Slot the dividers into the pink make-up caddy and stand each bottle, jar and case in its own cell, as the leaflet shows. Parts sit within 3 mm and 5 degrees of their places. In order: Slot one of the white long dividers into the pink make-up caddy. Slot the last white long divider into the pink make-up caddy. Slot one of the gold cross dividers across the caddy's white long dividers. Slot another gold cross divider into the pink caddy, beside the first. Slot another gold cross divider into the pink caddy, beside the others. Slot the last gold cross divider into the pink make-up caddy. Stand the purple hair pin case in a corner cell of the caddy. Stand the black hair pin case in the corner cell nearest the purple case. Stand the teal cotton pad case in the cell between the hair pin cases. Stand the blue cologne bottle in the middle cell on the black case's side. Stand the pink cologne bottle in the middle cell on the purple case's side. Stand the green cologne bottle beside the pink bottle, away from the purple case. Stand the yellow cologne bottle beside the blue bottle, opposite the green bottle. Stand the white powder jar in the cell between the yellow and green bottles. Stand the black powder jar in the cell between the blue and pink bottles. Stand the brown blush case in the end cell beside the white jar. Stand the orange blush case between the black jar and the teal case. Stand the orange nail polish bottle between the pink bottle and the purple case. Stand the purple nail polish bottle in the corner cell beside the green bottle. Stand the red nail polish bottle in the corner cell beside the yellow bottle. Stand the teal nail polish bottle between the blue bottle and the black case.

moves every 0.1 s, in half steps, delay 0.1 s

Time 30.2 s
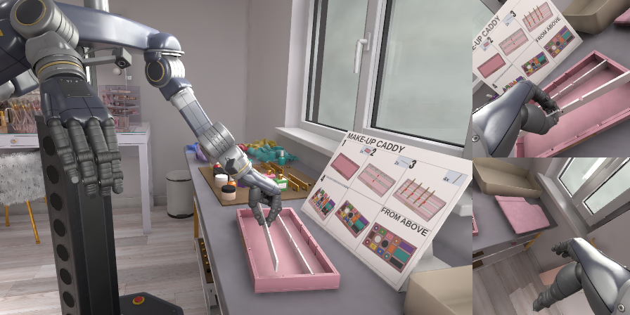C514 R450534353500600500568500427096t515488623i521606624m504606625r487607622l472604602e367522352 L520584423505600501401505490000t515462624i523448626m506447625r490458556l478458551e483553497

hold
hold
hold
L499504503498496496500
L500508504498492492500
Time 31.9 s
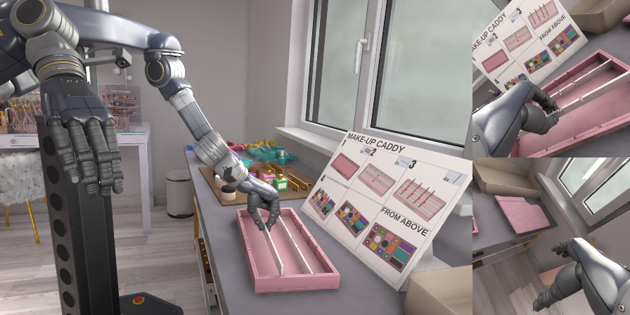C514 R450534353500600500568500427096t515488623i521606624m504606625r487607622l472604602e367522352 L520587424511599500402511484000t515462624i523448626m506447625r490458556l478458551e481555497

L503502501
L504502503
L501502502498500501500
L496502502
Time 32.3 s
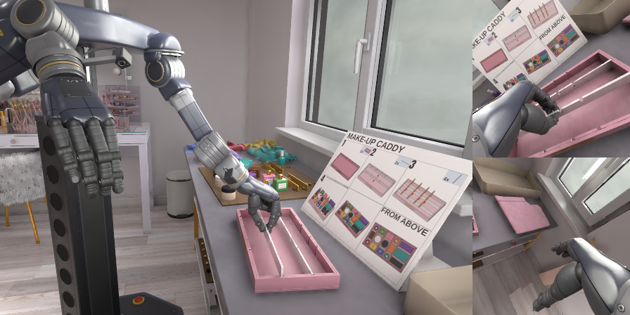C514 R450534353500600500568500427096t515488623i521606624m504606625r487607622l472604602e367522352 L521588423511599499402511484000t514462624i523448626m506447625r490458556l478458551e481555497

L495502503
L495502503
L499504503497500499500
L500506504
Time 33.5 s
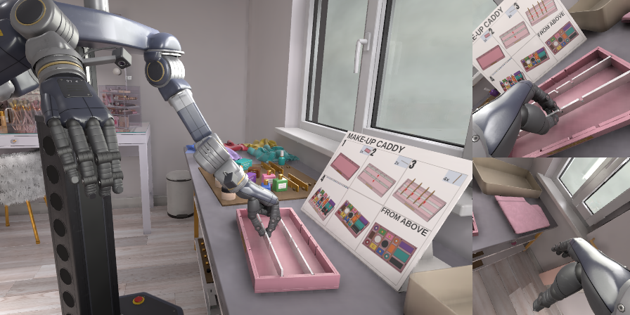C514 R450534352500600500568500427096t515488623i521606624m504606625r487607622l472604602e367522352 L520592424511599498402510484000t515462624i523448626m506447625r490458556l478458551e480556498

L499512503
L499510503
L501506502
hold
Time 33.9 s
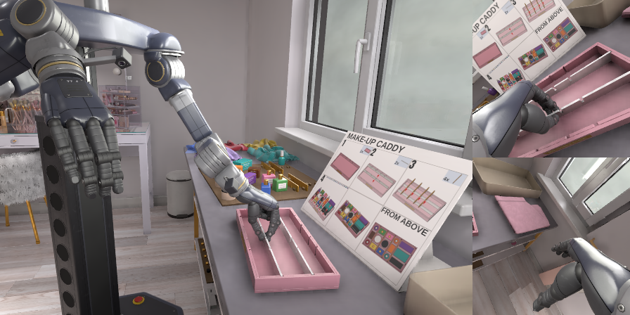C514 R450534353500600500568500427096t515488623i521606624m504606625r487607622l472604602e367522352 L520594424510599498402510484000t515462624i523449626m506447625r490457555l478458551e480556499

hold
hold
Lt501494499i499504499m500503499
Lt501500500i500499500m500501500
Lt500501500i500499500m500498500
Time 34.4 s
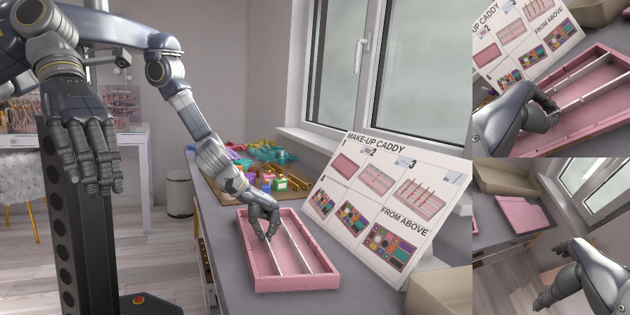C514 R450534353500600500568500427096t515488623i521606624m504606625r487607622l472604602e367522352 L520594424510599498402510484001t515463625i523448626m506447625r490457555l478458551e480556498

Lt500503500i500495501m500497500
Lt500503500i500496500m500496500
Lt500506499i501488499m500493500r500501502l500501501
Lt500504500i501486499m500494500r500502506l501503503
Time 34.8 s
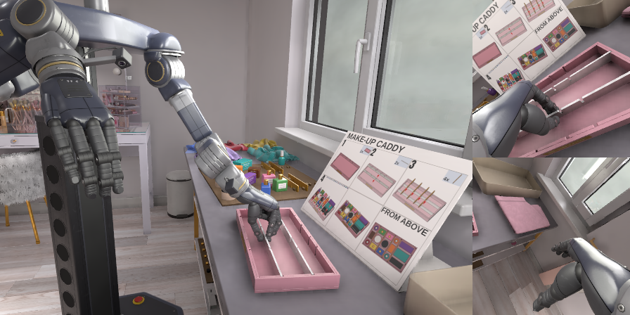C514 R451534352500600500568500427096t515488623i521606624m504606625r487607622l472604602e367522352 L520595424510599498402510484006t515467625i523448626m506443625r490457556l478458551e480556498

Lt500501500i501488500r500501504l500501504
Li500497500r500503504l500501503
Li500502500r500501505l501501505
L499492503
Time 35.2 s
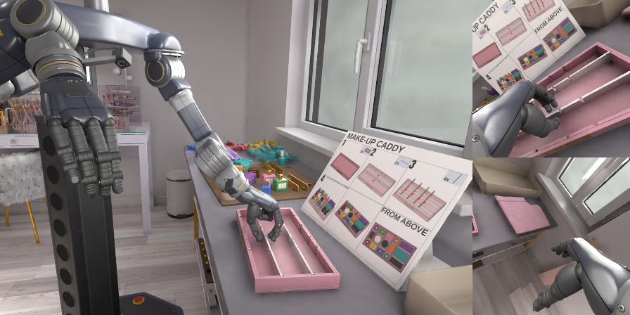C514 R450534353500600500568500427096t515488623i521606624m504606625r487607622l472604602e367522352 L520595424510599498402510484017t515469624i524436626m506438625r490460561l478460555e480556498

L499482503r500499503l501500504
L501468506
L502454513r500500501l500500501
L509446531
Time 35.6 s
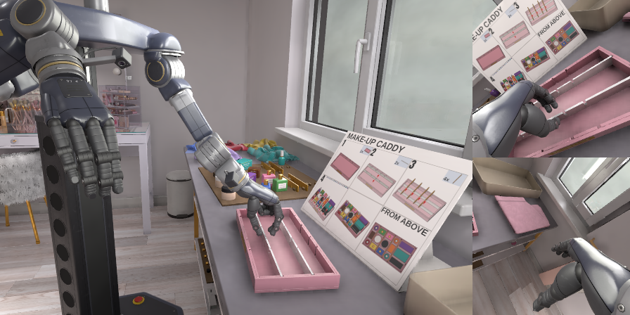C514 R450534352500600500568500427096t515488623i521606624m504606625r487607622l472604602e367522352 L521588425510599498402510484016t515469624i524438626m506438625r490460566l479461560e481555499

L519450555501498502500
L530464581e495508552
L536478603501496502500e481514570
L540488616500496504500
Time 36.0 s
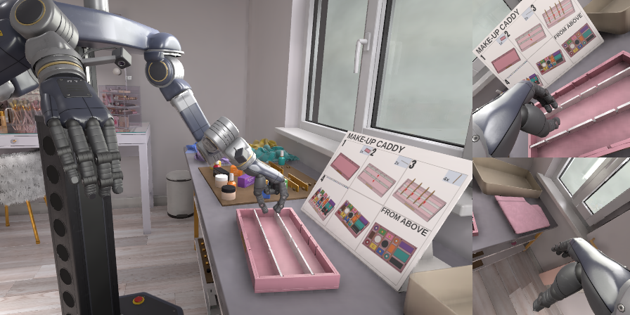C514 R450534352500600500568500427096t515488623i521606624m504606625r487607622l472604602e367522352 L526580438509600498402509483016t515469624i524438626m506438625r490460566l479461560e481556506

L542492620500496504500
L541492621e451518558
L541492621501496502500e454512550
L543494622502496504500e457508539
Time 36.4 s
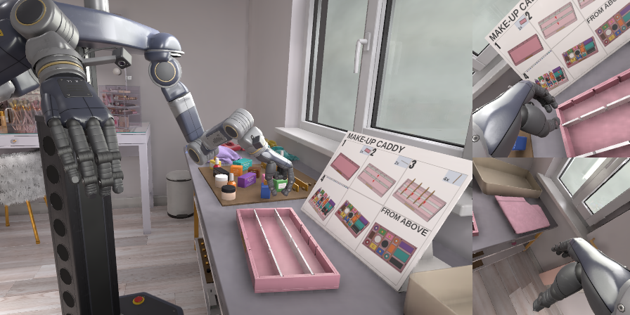C514 R450534353500600500568500427096t515488623i521606624m504606625r487607622l472604602e367522352 L535578465507600498402506480016t515469624i524438626m506438625r490460566l479461560e470561521

L543494622502496504500e465504533
L543492622501496502500e475500530
L545494621501496502500e487496531
L547496620501494502500e496490533
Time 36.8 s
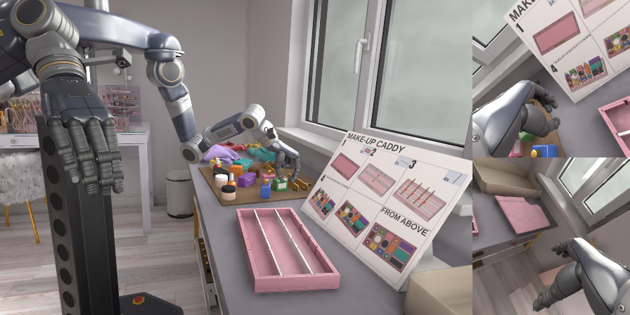C514 R451534353500600500568500427096t515488623i521606624m504606625r487607622l472604602e367522352 L545577492504600499403504477016t515469624i524438626m506438625r490460566l479461560e462562529

L547498620501494502500e505486536
L549498619501496502500
L549498619501496502500
L547504611501496502500
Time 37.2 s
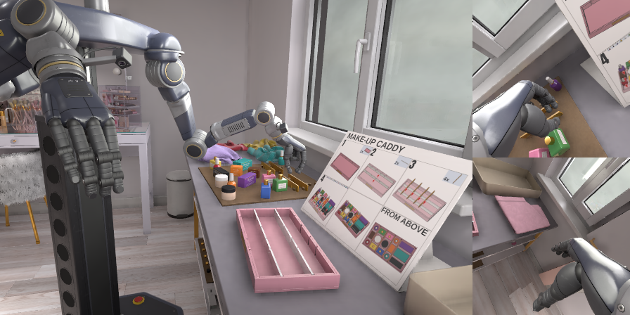C514 R451534353500600500568500427096t515488623i521606624m504606625r487607622l472604602e367522352 L556576518502600500403502474016t515469624i524438626m506438625r490460566l479461560e463559537

L540512598501498502500e517476534
L530522577501498502500e511482526
L520532553
L511532530
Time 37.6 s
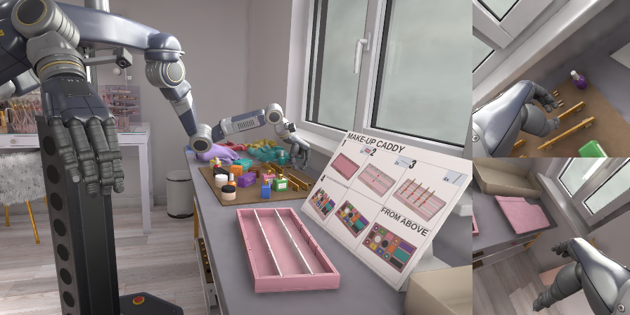C514 R451534353500600500568500427096t515488623i521606624m504606625r487607622l472604602e367522352 L565580538500600500404500472016t515469624i524438626m506438625r490460566l479461560e466554544

L504526512
L500518500
hold
hold
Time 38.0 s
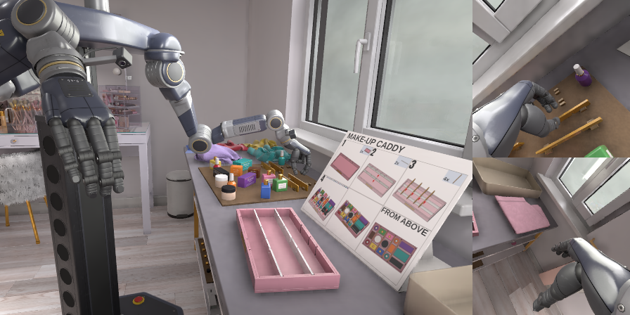C514 R451534353500600500568500427096t515488623i521606624m504606625r487607622l472604602e367522352 L566586540500600500404500472016t515469624i524438626m506438625r490460566l479461560e465555544

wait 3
L497498499
hold
hold
L497508499
L497518499498498501500
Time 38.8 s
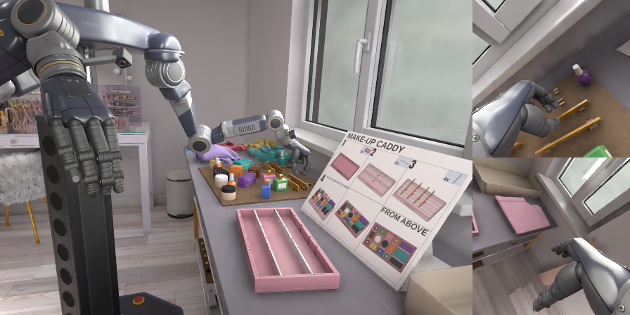C514 R451534353500600500568500427096t515488623i521606624m504606625r487607622l472604602e367522352 L566586540500600500404500472016t515469624i524438626m506438625r490460566l479461560e465555544

L496528502
L498534501
L498528501
L497518499
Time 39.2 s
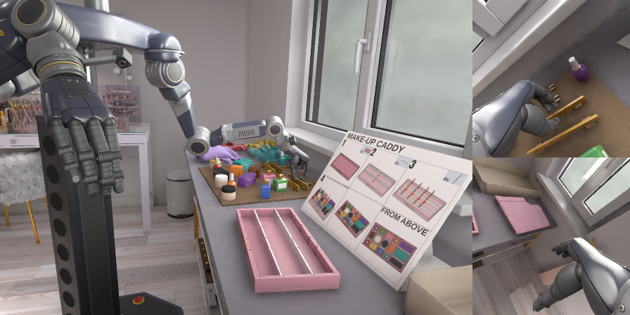C514 R451534353500600500568500427096t515488623i521606624m504606625r487607622l472604602e367522352 L566593540500600499404499471016t515469624i524438626m506438625r490460566l479461560e464556542

L498508501
hold
L498498501
hold
Lt500496500i500505500m500504500
Lt500495500i500506500m500505500
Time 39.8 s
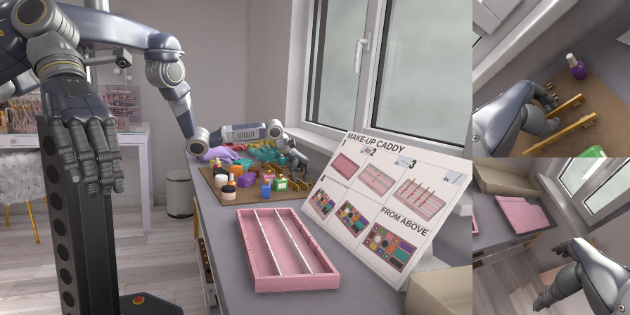C514 R451534353500600500568500427096t515488623i521606624m504606625r487607622l472604602e367522352 L565594540500600500404500471016t515469624i524438626m506438625r490460566l479461560e463557541

Lt500495500i500506500m500505500
Lt500495500i500506500m500505500
Lt500495500i500506500m500505500
Lt500495500i500505499m500505500
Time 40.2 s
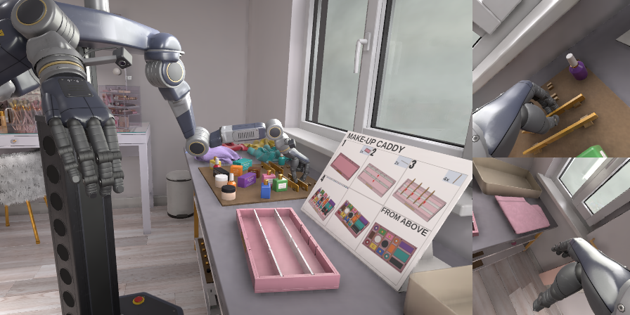C514 R451534353500600500568500427096t515488623i521606624m504606625r487607622l472604602e367522352 L565594540500600500404500471003t515462625i524445626m506445626r490460566l479461560e463557541

Lt501497499m500501499
Lt501492496i498505497m500503497r500500498l500500498
Lt501487495i498507497m499505497r500500497
Lt501487495m499506497r500500497l501500497
